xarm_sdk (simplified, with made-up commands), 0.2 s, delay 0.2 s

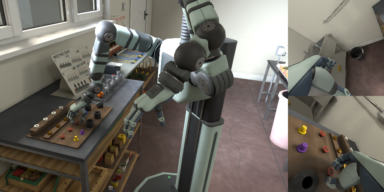R 491 -249 28, 4 -1 -100, 100 -6 4, 31, tips 13 18 104, 20 61 105, 5 61 105, -9 34 55. L 408 353 344, 0 0 -100, -100 0 0, 81, tips 13 10 103, 18 -89 104, 3 -89 105, -11 -90 102. Base. Camera 631 789 662, -40 -81 -43, -91 42 5
right.set_servo_cartesian([490.9, -249.2, 28.2, 177.6, 0.2, 86.7])
right.set_gripper_position(325)
right.move_thumb(12.5, 17.7, 104.3)
right.move_index(19.5, 61.2, 105.4)
right.move_middle(5.3, 61.1, 105.0)
right.move_ring(-8.6, 33.9, 55.4)
left.set_servo_cartesian([407.7, 353.1, 343.8, 179.9, 0.0, -90.0])
left.set_gripper_position(850)
left.move_thumb(12.6, 10.3, 103.3)
left.move_index(17.8, -89.0, 104.3)
left.move_middle(3.4, -89.5, 105.3)
left.move_ring(-10.6, -90.1, 102.1)
base.move(0.0, 0.0, 0.0)

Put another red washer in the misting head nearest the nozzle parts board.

right.set_servo_cartesian([490.6, -249.0, 27.7, 177.6, 0.3, 86.7])
right.set_gripper_position(191)
right.move_thumb(12.5, 25.5, 104.3)
right.move_index(19.5, 55.7, 105.4)
right.move_middle(5.3, 54.8, 105.0)
right.move_ring(-8.6, 33.9, 55.5)
left.set_servo_cartesian([407.6, 353.3, 343.9, 179.9, 0.0, -90.0])
